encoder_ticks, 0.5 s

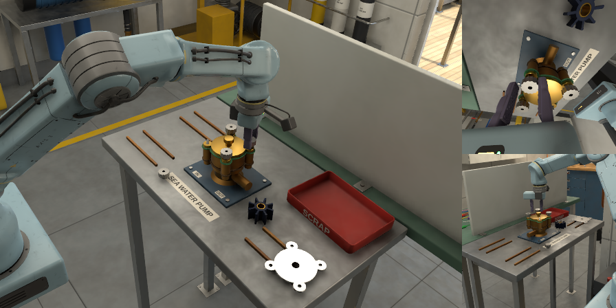R joints 46 44 47 79 -57 85 -142, 606 -200 120, 0 0 -100, -86 -50 0, 34. Torso joints 478. Base. Camera 31 -811 717, 52 61 -60, 78 -63 4
2573,2546,2584,2942,1399,3014,436,34,478,0,0,2048

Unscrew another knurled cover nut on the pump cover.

2554,2523,2541,2960,1447,2987,727,34,478,0,0,2048
